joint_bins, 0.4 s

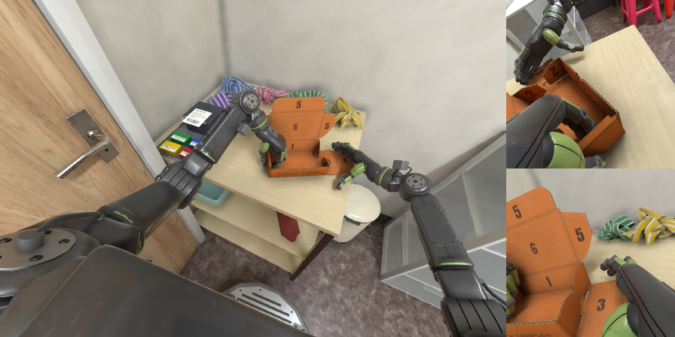R joints 35 25 -29 70 98 -49 -4, 579 -81 826, -13 86 -50, 96 23 13, 96, tips 15 -36 107, 21 129 107, 4 130 108, -13 131 105, -30 123 85. L joints 47 14 -22 71 61 -101 -52, 520 121 821, -17 5 -98, -15 99 7, 16, tips 16 -30 125, 24 -61 126, 6 -61 125, -10 -40 65, -21 -39 58. Torso joints 372. Base. Camera 94 26 1334, 59 22 -78, 35 -94 0

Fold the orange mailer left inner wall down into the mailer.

160 107 130 64 143 94 86 255 128 128 128 128 128 128 128 128 128 128 128 128 128 128 128 128 128 128 128 128 128 128 37 128 128 128 128 128 128 128 128 128 128 128 128 128 128 128 128 128 128 128
